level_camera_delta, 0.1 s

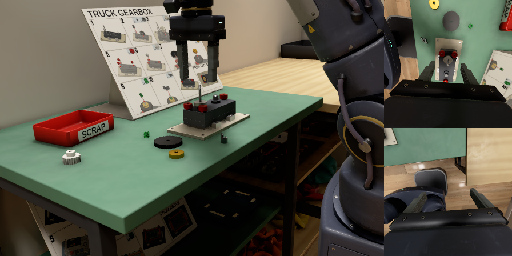R 383 46 946, 0 100 0, 62 0 78, 110. L 9 139 799, 0 100 0, -80 0 60, 63. Camera 263, -1 31 95, 100 3 0

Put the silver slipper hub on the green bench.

R500500500500500500500 L505522508500500500500
